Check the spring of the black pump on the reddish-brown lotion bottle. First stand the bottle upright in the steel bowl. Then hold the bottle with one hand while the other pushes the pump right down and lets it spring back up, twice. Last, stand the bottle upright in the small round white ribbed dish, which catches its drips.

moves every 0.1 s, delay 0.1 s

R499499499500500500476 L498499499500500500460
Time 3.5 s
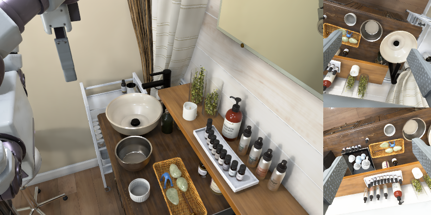C539 R447575372500600500463500593104e434541311 L426580427500600500463500593104e377542464

R500501500501501501500 L498500499500499501460
R502504502502502504500 L498500499499496502460
R505508503502503508500e522509500 L497500499498493504460
R508510505503505510500e531513500 L497500498497491506460
R511513507504506513500e536517499 L497500497496489508460
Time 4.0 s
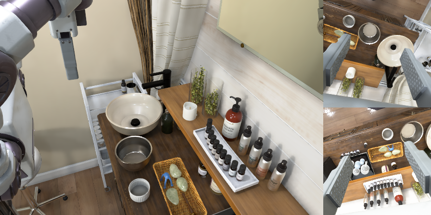C539 R449578373490599504468494595080e442544311 L425580427494600497455500589069e378542466

R512514507505507515500e533518499 L497499497495487509460
R512515507506508516500 L496499497495485509460
R511515508506509516500 L495499496494485510460
R511514508506509516500 L494499495494485510460
R512514509506509516500 L495499496495485509467
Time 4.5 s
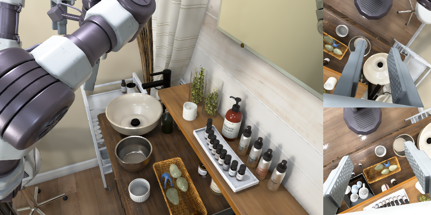C539 R456586378464592517487477596080e456553310 L424580425479596484434498575024e380546472

R514514509505509516500 L497499497495485509500
R515514509505510516500e517514499 L499499497495485510500
R515514510505511515500e513511499 L500499496495484510500
R514513509505511515500e510510498 L501500496495484509500
R513512509505511515500e511512496 L500500497495484508500
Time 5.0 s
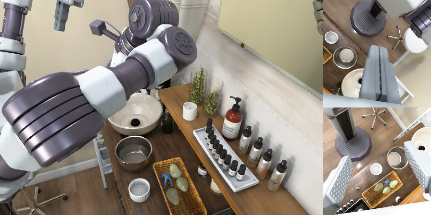C539 R465594383443575533513468594080e464560309 L424580423469590468416490553000e383551479

R514512509505512514500e511513495 L500500497496484508500
R515512510504512514500e510516490 L501501497496484507500
R516512510504513513500e510516487 L503502498496484507500
R517512509504513513500e510517488 L502505497496483506500
R517512509504514513500e511518489 L501507496497482505500
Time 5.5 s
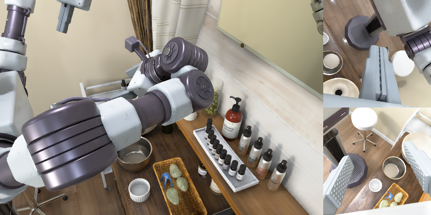C539 R474601389435556552542469585080e469567303 L426581422470582452406481527000e381555485

R517511510504514513500e510518490 L502514497497482504500
R516511510503514512500e510519490 L506524499497482503500
R517511510503514512500e509521488 L513531505498482502500
R518511509503515512500e508521487 L519535513500482502500e486493493
R519512509502515511500e507521486 L522537519502481502500e492497497
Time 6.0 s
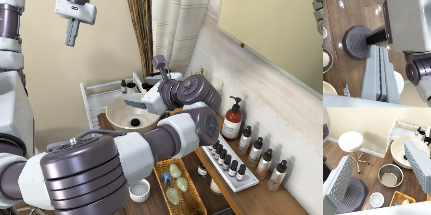C539 R484607394440537571568478569080e474577297 L432595424483578440403475495000e371553484

R520512510502516511500e506522486 L523539523504481501500e497500500
R520512510501516511500e505521487 L522540525505482501500e502503503
R520512509501516511500e504521488 L520540526506482500500e506507508
R520512510501516510500e504521488 L518540527506482500500e507511513
R520512510501517509500e503521489 L517540528506482500500e509515516
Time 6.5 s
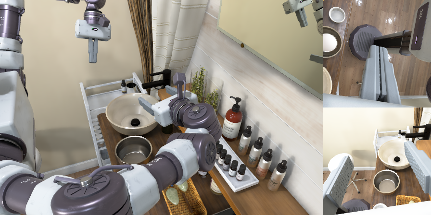C539 R496614399457525587588493546080e476588289 L444616437501582443411474462000e371556488

R520512509500517509500e503521489 L516540529507482500500e510520519
R520512508499517509500e503520491 L514539529507482500500e510524521
R521513508499518508500e503519493 L512539529507482500500e509527523
R521513508499518507500e503516495 L511539530507482499500e509530523
R522513508498518507500 L509538530507483499500e507531523
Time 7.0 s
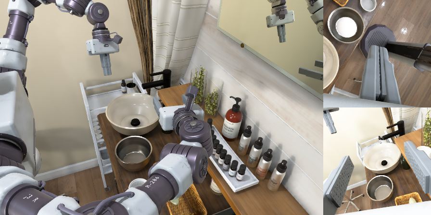C539 R507621404482521596598508516080e477598284 L451638453517588456429480432000e374570500

R521513508498518507500 L507537530507483498500e506533522
R521513508498518506500 L505536530507482498500e503534520
R521514507497518506500 L503535531507482498500e501530516
R522514507496519505500 L502532529507484498500e500523511
R522514506496519504500 L501528525506485497500e500521509
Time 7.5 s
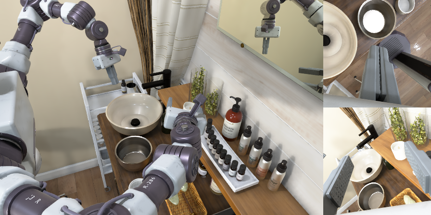C539 R520629409512526596597519483080e478598286 L454657469530592474453491412000e374586510

R522514505496519504500 L501525522506487498500e501520509
R522514505495518503500 L500520519505489498500e501514506
R522514505494518502500 L500515515504491498500
R521514505493518502500 L499512511503493499500
R520514504493518501500 L498508506
